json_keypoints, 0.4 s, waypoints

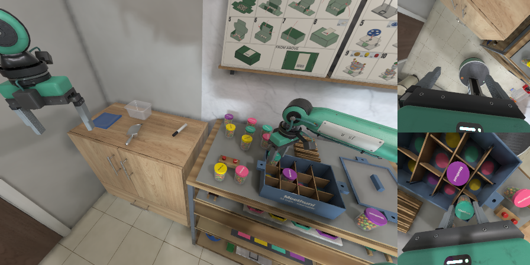R 522 -383 100, 0 0 -100, -29 96 0, 45. L 501 284 333, 0 0 -100, 0 -100 0, 110. Base. Camera 140 -12 577, 76 -10 -64, -14 -99 0
{"right": {"points": [521.5, -382.2, 220.0, 531.2, -413.7, 100.1, 512.5, -351.4, 99.9]}, "left": {"points": [501.3, 283.9, 453.2, 500.9, 218.8, 333.2, 501.0, 348.8, 333.1]}, "base": [0.0, 0.0, 0.000]}

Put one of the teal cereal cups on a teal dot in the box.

{"right": {"points": [521.1, -382.1, 204.0, 530.7, -412.3, 84.1, 513.0, -352.7, 83.8]}, "left": {"points": [501.0, 283.8, 453.2, 500.7, 218.7, 333.3, 500.8, 348.7, 333.2]}}
